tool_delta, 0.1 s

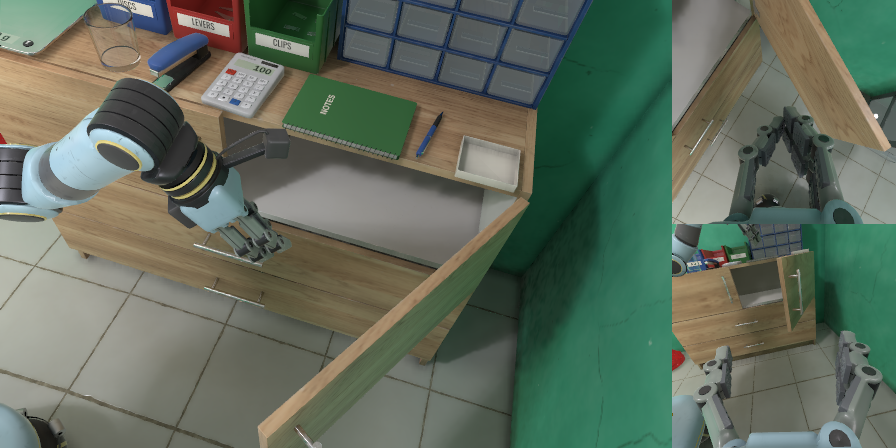R -182 677 -184, 41 7 91, 90 11 -42, 104. L -33 520 356, 54 84 2, 20 -10 -97, 0. Camera 1349, 7 79 60, 100 -9 0

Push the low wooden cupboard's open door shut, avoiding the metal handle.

R496501500500500500500 L500500502500500500501
